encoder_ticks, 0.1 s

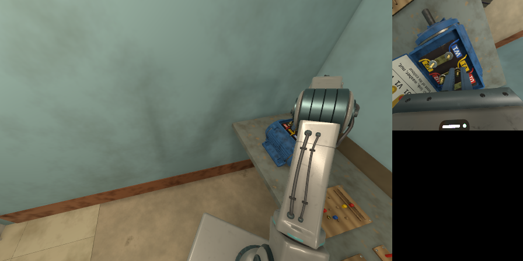R joints -8 46 -26 71 20 68 147, 680 -75 207, 0 0 -100, -24 97 0, 12. Torso joints 544. Base. Camera -2 181 748, 64 26 -73, 38 -92 0
1961,2568,1750,2851,2274,2821,3719,12,544,0,0,2048

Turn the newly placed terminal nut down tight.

1937,2578,1703,2852,2312,2828,3912,0,544,0,0,2048
